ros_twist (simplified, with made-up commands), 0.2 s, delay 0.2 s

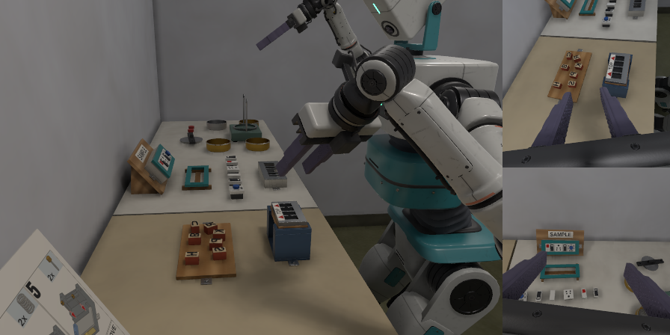R 419 -455 469, 80 -8 -59, -9 -100 2, 128. L 373 295 274, 36 -61 -70, -89 -45 -7, 46. Base. Camera 456 997 505, 0 -95 -31, -100 0 0

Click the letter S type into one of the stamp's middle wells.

right_twist: {linear: {x: 0.000, y: 0.000, z: 0.000}, angular: {x: 0.00, y: 0.00, z: 0.00}}
right_gripper: {position: 0.128}
left_twist: {linear: {x: 0.064, y: -0.039, z: -0.060}, angular: {x: 0.22, y: 0.09, z: -0.09}}
left_gripper: {position: 0.046}
cmd_vel: {linear: {x: 0.000, y: 0.000}, angular: {z: 0.00}}
